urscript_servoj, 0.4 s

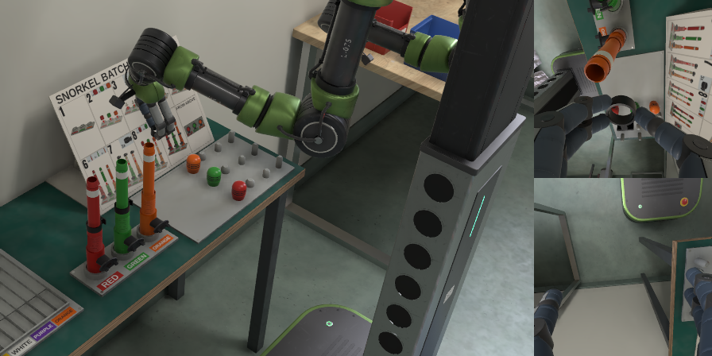R joints -7 -19 112 -40 -97 -87, 334 -260 947, 0 0 -100, 0 100 0, 126, tips 0 -75 146, 12 74 147, -12 74 147. L joints 25 -3 112 32 -85 149, 450 307 1038, -10 -21 -97, 96 -26 -4, 23, tips 0 20 145, 12 -20 146, -12 -21 147. Torso joints 815. Base. Camera -468 1309 1984, 42 -67 -62, -80 -60 10
servoj([-0.1194, -0.3370, 1.9600, -0.6933, -1.6889, -1.5134]) # right
rq_move(0) # right
set_thumb([0.000, -0.075, 0.146]) # right
set_index([0.012, 0.074, 0.147]) # right
set_middle([-0.012, 0.074, 0.147]) # right
servoj([0.4388, -0.0455, 1.9536, 0.5612, -1.4906, 2.6032]) # left
rq_move(208) # left
set_thumb([0.000, 0.020, 0.145]) # left
set_index([0.012, -0.020, 0.146]) # left
set_middle([-0.012, -0.021, 0.147]) # left
set_torso([0.815])
set_base([0.000, 0.000, 0.0000])

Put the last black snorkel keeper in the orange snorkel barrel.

servoj([-0.1191, -0.3377, 1.9608, -0.6934, -1.6885, -1.5134]) # right
servoj([0.5627, -0.0086, 1.9641, 0.5982, -1.6049, 2.5301]) # left
rq_move(237) # left
set_thumb([0.000, 0.014, 0.143]) # left
set_index([0.012, -0.016, 0.145]) # left
set_middle([-0.012, -0.013, 0.145]) # left
set_base([0.000, 0.000, -0.0001])
